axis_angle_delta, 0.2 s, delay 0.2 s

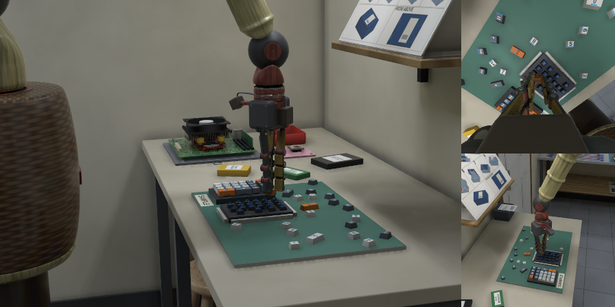R 591 -73 71, 0 -1 -100, -72 -69 1, 15. Base. Camera 131 -1502 483, 25 94 -23, 96 -26 -3

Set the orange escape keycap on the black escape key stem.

position: 1.5 1.9 -0.3; rotation: 0.00 0.00 1.00 37.5; gripper: 1.4
base: 0.0 0.0 0.0
